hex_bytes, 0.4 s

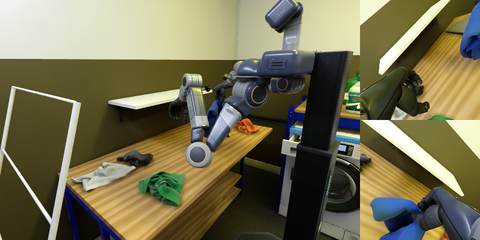R 233 226 1158, -6 100 6, -68 -9 73, 0, tips 23 34 123, 22 52 126, 3 46 125, -11 42 119, -28 49 109. L 2 263 923, -4 100 8, 45 9 -89, 51, tips 15 -14 125, 21 -79 125, 4 -80 126, -12 -79 121, -27 -82 109. Base. Camera 1354, -1 28 96, 100 3 0

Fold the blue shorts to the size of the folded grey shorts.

78D7888FE8C081664FFFF8008008008008008008008008008008008008008008007FB80180180080080077C800800800800800800800800800800800800800800800800800800
